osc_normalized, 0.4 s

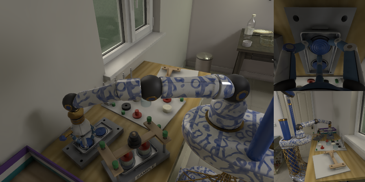R 622 323 49, -1 -1 -100, 76 -65 0, 54, tips 0 -32 147, 31 18 146, -32 19 146. Base. Camera 103 690 744, 41 -71 -58, -88 -47 -5

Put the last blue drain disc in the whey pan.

[0.000, 0.000, 0.000, 0.000, 0.000, 0.000, 0.21, 0.000, -0.033, 0.005, 0.029, 0.016, 0.007, -0.032, 0.019, 0.008, 0.000, 0.000, 0.000]
